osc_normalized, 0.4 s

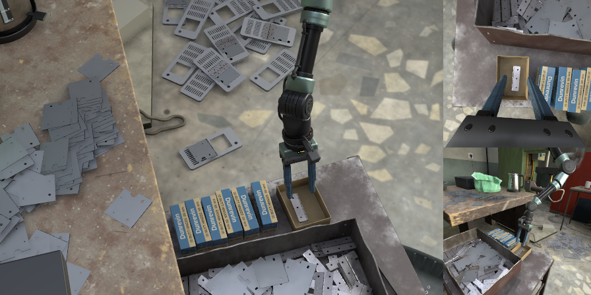R 157 241 570, 23 24 -94, 72 -69 0, 45. Camera 1046 576 2056, -49 -31 -81, -51 86 -2

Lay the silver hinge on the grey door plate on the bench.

[-0.004, 0.000, -0.032, 0.000, -0.001, 0.007, -0.11]
